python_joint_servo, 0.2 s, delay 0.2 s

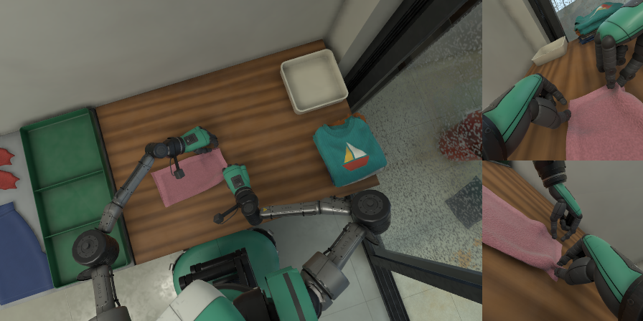R joints 94 66 -118 138 2 -64 98, 451 -163 29, 31 2 -95, 95 7 31, 0, tips 16 38 125, 17 54 126, 6 45 63, -11 43 56, -22 42 51. L joints 81 11 -89 58 126 -42 -51, 559 -135 24, -14 -34 -93, -26 92 -30, 4, tips 15 -33 124, 16 -60 125, 6 -44 75, -10 -40 66, -21 -39 60. Torso joints 203. Base. Camera 301 -155 1164, 16 -5 -99, -32 -95 0
right.servo_j([1.643, 1.160, -2.067, 2.401, 0.036, -1.125, 1.703])
right.gripper.move(0.000)
right.move_thumb(0.016, 0.038, 0.125)
right.move_index(0.017, 0.054, 0.126)
right.move_middle(0.006, 0.045, 0.063)
right.move_ring(-0.011, 0.043, 0.056)
right.move_little(-0.022, 0.042, 0.051)
left.servo_j([1.422, 0.195, -1.550, 1.011, 2.203, -0.731, -0.897])
left.gripper.move(0.004)
left.move_thumb(0.015, -0.033, 0.124)
left.move_index(0.016, -0.060, 0.125)
left.move_middle(0.006, -0.044, 0.075)
left.move_ring(-0.010, -0.040, 0.066)
left.move_little(-0.021, -0.039, 0.060)
torso.move(0.203)
base.move(0.000, 0.000, 0.000)

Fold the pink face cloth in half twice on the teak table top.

right.servo_j([1.723, 1.158, -2.020, 2.396, 0.281, -1.112, 1.585])
right.move_thumb(0.016, 0.052, 0.120)
right.move_index(0.019, 0.037, 0.120)
right.move_ring(-0.011, 0.044, 0.055)
right.move_little(-0.021, 0.041, 0.052)
left.servo_j([1.421, 0.194, -1.549, 1.009, 2.203, -0.731, -0.899])
left.gripper.move(0.006)
left.move_thumb(0.013, -0.031, 0.124)
left.move_index(0.015, -0.060, 0.125)
left.move_middle(0.006, -0.044, 0.074)
